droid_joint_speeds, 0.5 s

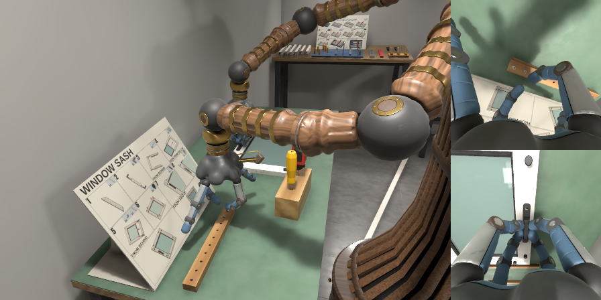R joints 28 73 -106 84 73 -73 111, 704 -84 44, 0 0 -100, 64 -77 0, 14, tips 0 -17 177, 17 2 178, 2 17 177, -16 -2 177. L joints 63 65 -98 93 65 -83 7, 667 389 62, 0 0 -100, -89 45 0, 18, tips 0 19 163, 146 0 157, 0 -19 163, -146 0 158. Torso joints 467. Base. Camera 442 1147 653, 23 -86 -46, -97 -23 -6

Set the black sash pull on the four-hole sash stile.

[-0.01, 0.00, 0.01, -0.01, 0.00, 0.00, 0.00, 1.00, 0.000, 0.000, 0.000, 0.000, 0.000, 0.000, 0.000, 0.000, 0.000, 0.000, 0.000, 0.000, 0.00, 0.00, 0.00, 0.00, 0.00, 0.00, 0.00, 0.91, 0.000, 0.000, 0.000, 0.000, 0.000, 0.000, 0.000, 0.000, 0.000, 0.000, 0.000, 0.000, 0.000, 0.000, 0.000, 0.000]
